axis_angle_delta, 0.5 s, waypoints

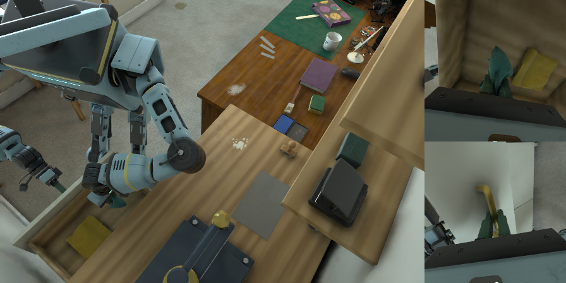R 408 14 741, 30 76 -58, -21 -54 -82, 12. L 394 209 790, -1 1 -100, 96 -29 -1, 10. Base. Camera 683 623 1827, -52 -9 -85, -24 97 4

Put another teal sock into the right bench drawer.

right position: -0.1 0.0 -0.1; rotation: 0.17 0.40 -0.90 0.3; gripper: 0.1
left position: -0.2 0.2 -9.0; rotation: -0.02 -0.83 -0.56 0.9; gripper: 5.0
base: 0.0 0.0 0.0
